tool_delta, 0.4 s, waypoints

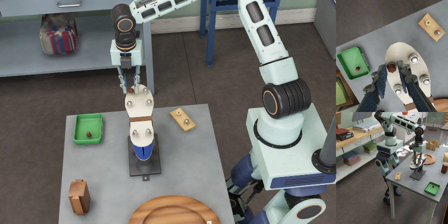R -145 1044 1092, 0 100 1, 100 0 -2, 25. Base. Camera 1267, -1 73 68, 100 2 0

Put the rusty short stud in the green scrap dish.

R500500499500500602500 B500500500
